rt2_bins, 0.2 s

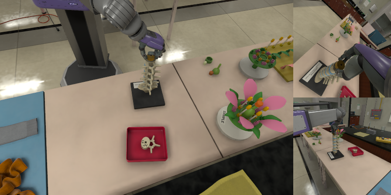R 535 522 1067, 0 0 -100, -28 96 0, 27, tips 15 25 123, 24 68 123, 6 68 123, -9 31 78, -18 32 70. Base. Camera 1023 483 1551, -51 4 -86, -1 100 6

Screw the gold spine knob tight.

0 128 128 128 128 128 128 230 130 145 120 126 119 125 128 119 124 128 128 127 129 127 125 128 128 128
